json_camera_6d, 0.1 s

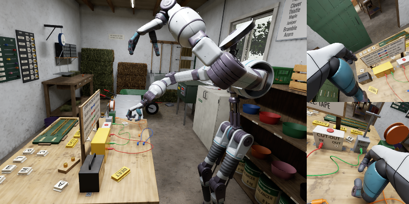R -170 165 1465, -8 100 4, -97 -9 24, 11, tips 24 36 133, 26 81 136, 9 54 93. L -46 -267 912, -6 96 27, 97 0 23, 119, tips 21 14 152, 30 -130 154, 6 -130 154. Base. Camera 643, 6 -96 -26
{"right": {"position": [-0.170, 0.165, 1.465], "rotation": [-0.240, 0.018, -0.971, -0.967, -0.092, 0.238], "gripper": 0.011, "thumb": [0.024, 0.036, 0.133], "index": [0.026, 0.081, 0.136], "middle": [0.009, 0.054, 0.093]}, "left": {"position": [-0.046, -0.267, 0.912], "rotation": [-0.226, -0.274, 0.935, 0.972, -0.003, 0.234], "gripper": 0.119, "thumb": [0.021, 0.014, 0.152], "index": [0.030, -0.130, 0.154], "middle": [0.006, -0.130, 0.154]}, "base": [0.000, 0.000, 0.000]}

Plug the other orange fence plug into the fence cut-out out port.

{"right": {"position": [-0.153, 0.174, 1.441], "rotation": [-0.081, 0.042, -0.996, -0.995, -0.054, 0.079], "gripper": 0.012, "thumb": [0.024, 0.035, 0.133], "index": [0.026, 0.081, 0.135], "middle": [0.009, 0.054, 0.093]}, "left": {"position": [-0.046, -0.266, 0.912], "rotation": [-0.226, -0.274, 0.935, 0.972, -0.003, 0.234], "gripper": 0.119, "thumb": [0.021, 0.014, 0.152], "index": [0.030, -0.130, 0.154], "middle": [0.006, -0.130, 0.154]}, "base": [0.000, 0.000, 0.000]}
